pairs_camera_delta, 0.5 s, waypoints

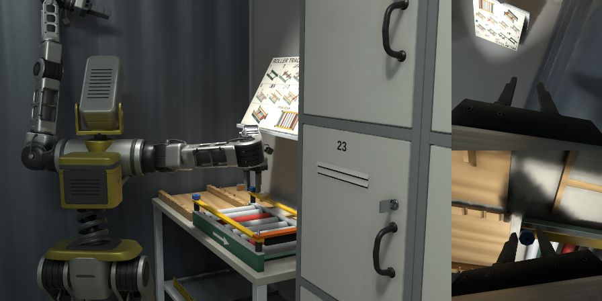R 102 142 1858, 4 98 17, 75 8 -65, 38. L -447 -511 1867, 90 22 38, -38 -2 92, 41. Camera 551, -1 -99 -16

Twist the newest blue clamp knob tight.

R: position x=+0 y=+0 z=+0 rotation rx=-2.2 ry=-62.3 rz=-11.1 | L: position x=+0 y=+0 z=+0 rotation rx=+0.0 ry=-0.4 rz=-0.1
